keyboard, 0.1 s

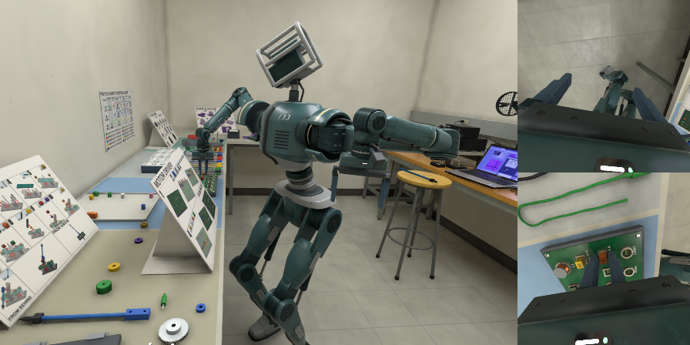R -277 453 1446, 0 100 0, 99 0 11, 19. L 273 276 698, -1 100 0, -97 -1 23, 110. Base. Camera 500, 1 29 96, 100 -5 0

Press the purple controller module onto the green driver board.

R> a2 r6 s1 e1 z6
